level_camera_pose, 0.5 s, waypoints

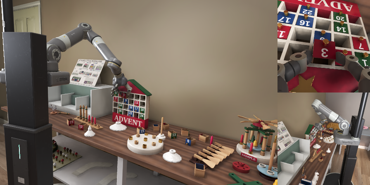R -104 243 1401, 24 82 52, -92 1 39, 38, tips 0 -32 176, 30 95 176, 0 29 178, -30 94 177. Base. Camera 517, 1 16 99, 100 -5 0
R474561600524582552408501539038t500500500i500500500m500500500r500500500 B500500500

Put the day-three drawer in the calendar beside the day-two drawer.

R474561600524582552408501539054t500492500i500516491m500508499r500515492
